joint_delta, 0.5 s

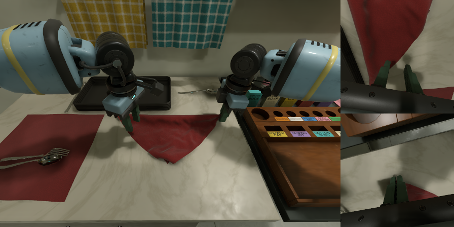R joints 129 35 -98 87 97 -83 -38, 582 -184 833, -1 7 -100, -100 1 1, 2. L joints 136 29 -98 99 -80 87 -43, 520 114 875, 0 0 -100, -93 36 0, 32. Torso joints 303. Base. Head 0 45. Camera 227 0 1206, 71 0 -71, 0 -100 0

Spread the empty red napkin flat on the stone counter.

R501500500500500499501498 L502402514521509486453500 T499 B500500500
